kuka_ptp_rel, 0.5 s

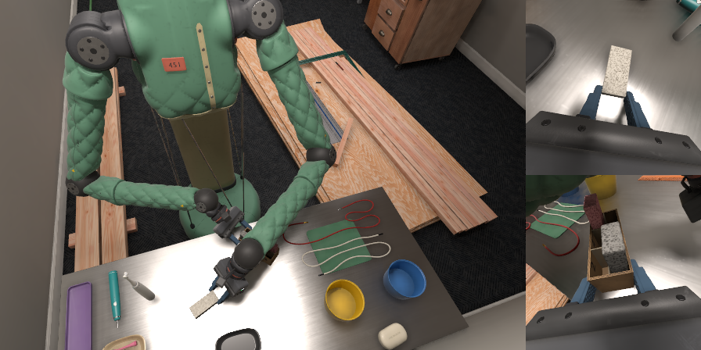R joints 10 30 -55 121 -2 -47 -148, 570 54 25, 66 53 -53, 62 -78 0, 53. L joints 30 22 -52 99 -131 62 -19, 719 -94 20, 22 -60 -77, -94 -34 0, 39. Torso joints 864. Camera 980 -30 1063, -53 17 -83, 30 95 1

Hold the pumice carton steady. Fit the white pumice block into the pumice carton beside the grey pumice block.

R: PTP_REL {A1 -0.01, A2 -0.06, A3 -0.04, A4 -0.01, A5 -0.27, A6 -0.14, A7 -0.04}
R: GRIP(48.2)
L: PTP_REL {A1 3.11, A2 1.81, A3 -3.28, A4 1.82, A5 -0.13, A6 0.19, A7 -9.10}
L: GRIP(29.4)
